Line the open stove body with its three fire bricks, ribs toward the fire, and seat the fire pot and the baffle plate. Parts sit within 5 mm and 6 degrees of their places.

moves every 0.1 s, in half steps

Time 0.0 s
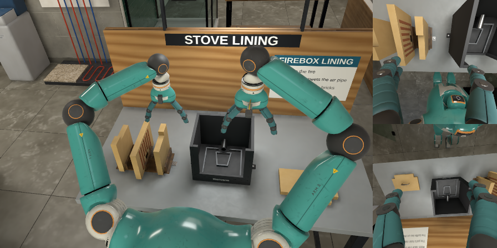C542 R539655416500600501402500519126t500425646i512574647m488574647e591633376 L471683466499600500598501481126t500575645i512426647m488426647e410640424

hold
B505501501
B517505503
B533510506
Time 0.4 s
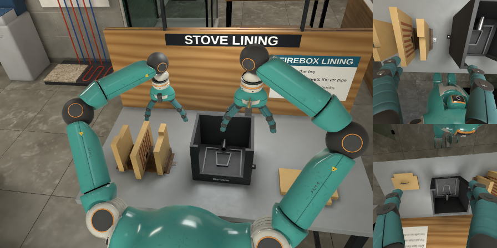C542 R538654419500600502402499518126t500425646i512574647m488574647e591633379 L470683468499600500598501482126t500575645i512426647m488426647e410640427

B544514508
B546514508
B540512507
B527508504
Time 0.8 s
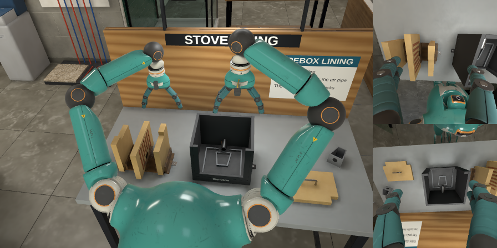C542 R534655443500600500401500516126t500425646i512574647m488574647e588633401 L465684490500600499599500484126t500575645i512426647m488426647e406640445

hold
hold
hold
hold
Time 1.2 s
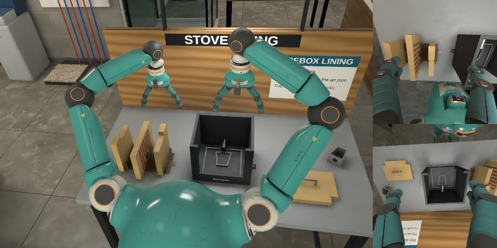C542 R534654441500600501401499516126t500425646i512574647m488574647e587633404 L465683489499600500599501484126t500575645i512426647m488426647e405640447

hold
hold
hold
hold
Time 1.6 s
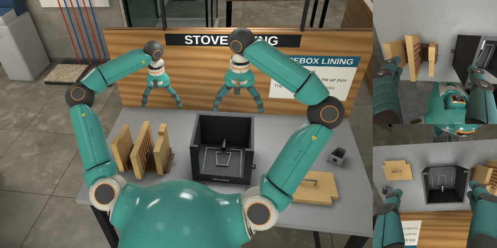C542 R534655442500600501401500516126t500425646i512574647m488574647e587633404 L465683490499600499599501484126t500575645i512426647m488426647e405640447

hold
hold
R529500518t500505500i500495500m500495500e509504494 L491510498t500495500i500505500m500505500
R559500533t500512500i500488500m500488500e515504484 L482520492t500488500i500512500m500512500
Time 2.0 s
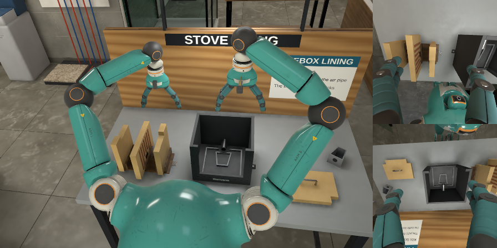C542 R538655445500600501401500516125t500428646i512570647m488570647e588633403 L463685489499600499599501484125t500572646i512429647m488429647e405640447

R576500543t500511500i500489500m500489500e515500478 L477524491t500488500i500512500m500512500
R584500548t500510499i500490499m500490499e511496479 L475526492t500490500i500511500m500511500
R584500549500500500500t500507499i500490499m500490499e506496484 L475526492t500493500i500511500m500511500
R586502549t500506500i500489500m500489500e501498494 L475528492t500495500i500511500m500511500
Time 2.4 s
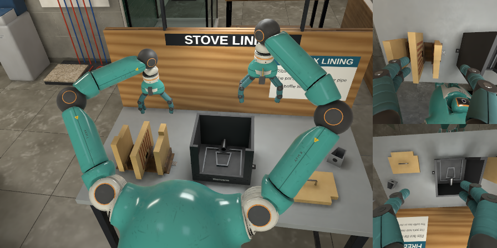C542 R556655455499600500401499516097t500441645i512556646m488556646e590633399 L458690487499600500599500484097t500559646i512445647m488445647e398642446

R586500549t500506500i500488500m500488500e496498501 L473528492t500495500i500511500m500511500
R584500549t500506500i500487500m500487500e494498508 L473528492t500494500i500511500m500511500
R582500548t500507500i500488500m500488500e487496515 L475526492t500492500i500511500m500511500
R577502545t500508500i500488500m500488500e484498520 L475528492t500492500i500511500m500511500
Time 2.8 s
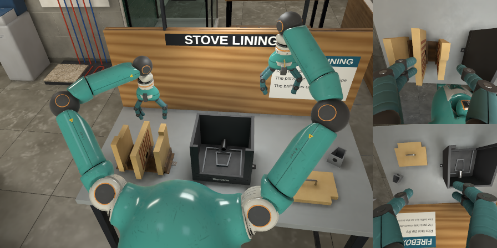C542 R574655465500600500401500517076t500448646i512541647m488541647e589633401 L453696485499600500599501484076t500551646i512458647m488458647e392645444

R562502536t500509500i500488500m500488500e484498520 L475528492t500491500i500512500m500512500
R539500523t500509500i500495500m500495500e487498515 L475526492t500491500i500511500m500511500
R517500510t500509500i500495500m500495500e494500508 L473528490t500491500i500505500m500505500
R505500503t500510500i500496500m500496500e499500502 L475526490t500491500i500504500m500504500
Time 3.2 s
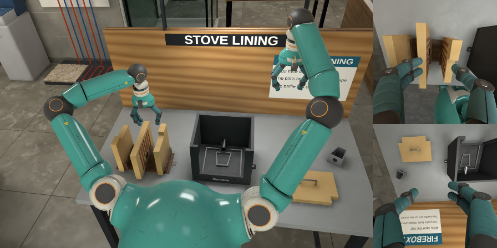C542 R582655470500600500401500516056t500459646i512533647m488533647e586633404 L447702484499600500599500484055t500541646i512468647m488468647e386648442

Rt500504500i500499500m500499500 L475526492t500489500
Rt500507499i500493499m500493499 L475526492t500494499i500507499m500507499
Rt500503500i500499500m500499500 L475528492i500501500m500501500
Rt500505500 L475526492t500497500
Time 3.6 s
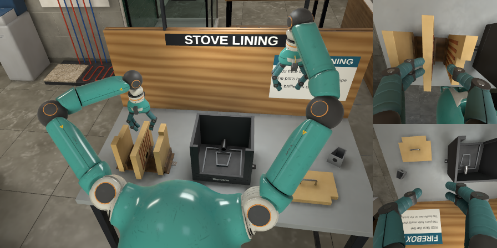C542 R582655470500600501401500516046t500466645i512529646m488529646e586633404 L442708482499600499599500484044t500533645i512472647m488472647e381651440

Rt500506499i500496499m500496499 L475526492t500498500i500498500m500498500
Rt500514497i500490498m500490498 L477524491
Rt500501500i500501500m500501500 L482520492500500502500
L487514497
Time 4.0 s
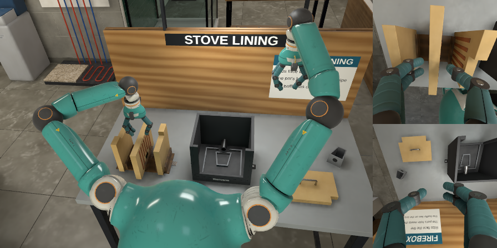C542 R582655469500600501401500516035t500473644i512525646m488525646e586633404 L437713480499600500599501484044t500531645i512470647m488470647e376654438

hold
Rt500497501
hold
hold
L501514498
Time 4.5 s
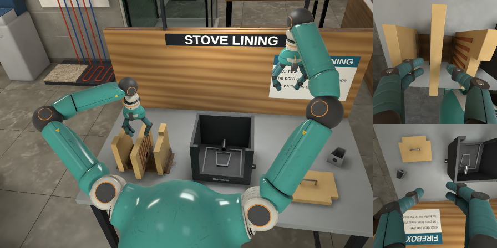C542 R582655469500600501401500516043t500469646i512529646m488529646e586633404 L437713480499600500599501484044t500531645i512470647m488470647e376654438

L501530496500498498500
L500540498
L500540500t500496500i500504500m500504500e499504502
L500530500t500488500i500512500m500512500
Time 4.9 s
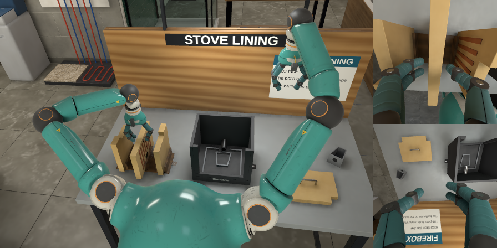C542 R582655470500600501401500516043t500469646i512530646m488530646e586633404 L437722480500600499599500485040t500529645i512472647m488472647e375656439

L500520500t500488500i500512500m500512500
Lt500489500i500511500m500511500
Lt500494498i500504498m500504498
Lt500485493i500510495m500511495
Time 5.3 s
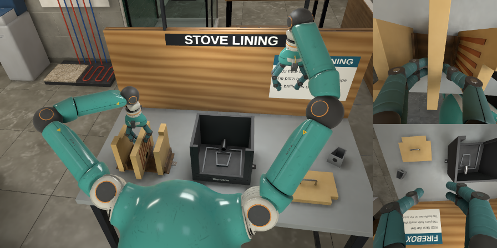C542 R582655469500600501401500516043t500469646i512530646m488530646e587633404 L437723480500600500599500485023t500521646i512481647m488481647e375656439

Lt500475487i500517492m500518492
L500500500t500475488i500519493
Lt500475488i500520492m500520492
L500496500m500521492
L500484500
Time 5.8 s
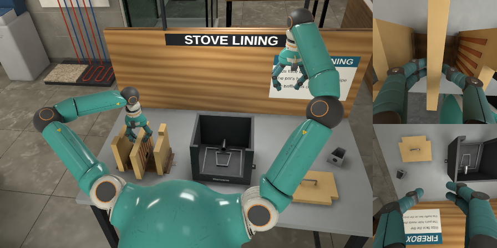C542 R582655470500600501401500516043t500469646i512530646m488530646e587633404 L437723480499600500599500485021t500519644i512481646m488481646e375656439

L501464498
L502436500
L502412500
L504400499e512470489
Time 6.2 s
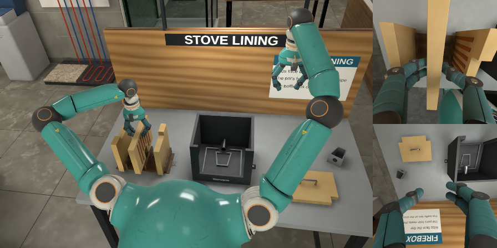C542 R582655470500600501401500516043t500469646i512530646m488530646e586633404 L437712480500600500599500485021t500519644i512481646m488481646e375654437

L508398498e518466491
L514396499500502502500e526466496
L520398499e533466502
L534406498500506500500e542462504
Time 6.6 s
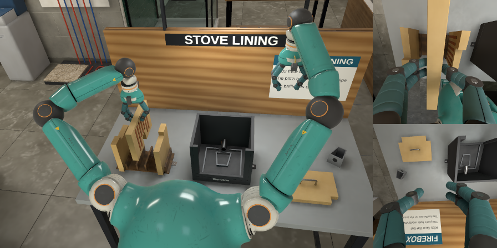C542 R582655470500600501401500516043t500469646i512530646m488530646e586633404 L440690479499600500599501484021t500519644i512481646m488481646e381647437

L550418496502512500500
L568434494502520501500
L583446492505524503500
L594458489505530503500
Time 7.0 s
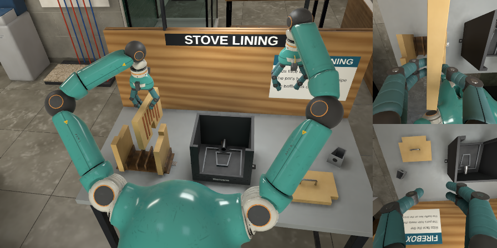C542 R582655470500600501401500516043t500469646i512530646m488530646e586633404 L454676478498600502596502471021t500519644i512481646m488481646e394639440

L600466488504532501500e582468515
L604470489502532501500e587470512
L604470487503532503500e593476510
L604474487503530503500e595484508
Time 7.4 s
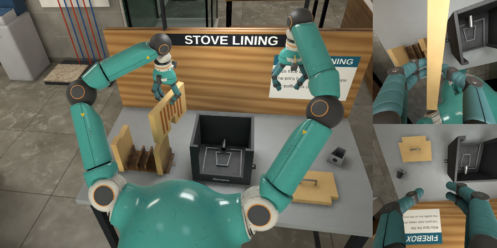C542 R582655469500600501401500516043t500469646i512530646m488530646e586632404 L476669476497600505586505449021t500519644i512481646m488481646e413633443

L603478485505528503500e596488503
L604482481504526501500e597492499
L606488478502524501500e598498495
L605494476502522501500e602502489
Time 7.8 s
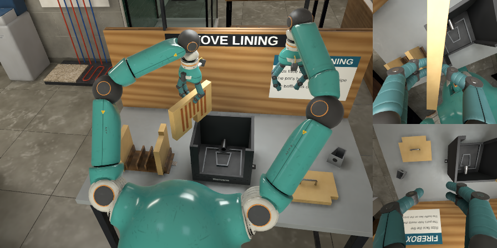C542 R582655470500600501401500516043t500469646i512530646m488530646e586633404 L499666472496600507574507433021t500519644i512481646m488481646e434631443

L603494477503522503500e603508483
L600498478503522503500e602516481
L590502480502522501500e593516477
L572518484503526503500e569520481
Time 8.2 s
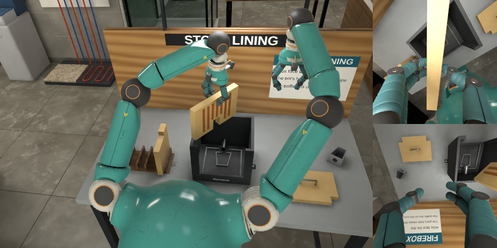C542 R582655470500600501401500516043t500469646i512530646m488530646e586633404 L520666468496599509562510422021t500519644i512481646m488481646e456634439

L551528490503530503500e544518493
L528542495503534505500e512514507
L510548500503536505500e487510515
L499544504505540503500e475508523
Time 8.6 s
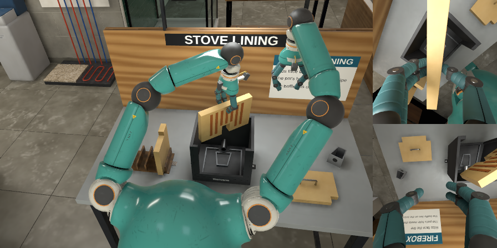C542 R582655470500600501401500516043t500469646i512530646m488530646e587632404 L528675466494599513540514409021t500519644i512481646m488481646e461638440

L496536509506542501500e468506522
L495530512506542499500e468504520
L495528512506540501500
L493528512506540501500
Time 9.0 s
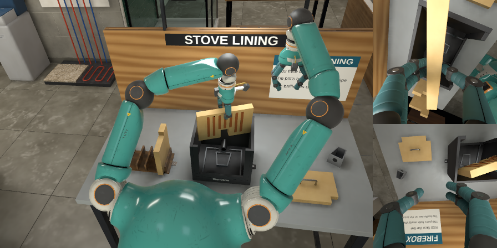C542 R582655470500600501401500516043t500469646i512530646m488530646e587633404 L527683469499598518510518402021t500519644i512481646m488481646e455639445

L495530512509540502500
L496540515509532502500
L500548516508524500500
L501560522510512500500
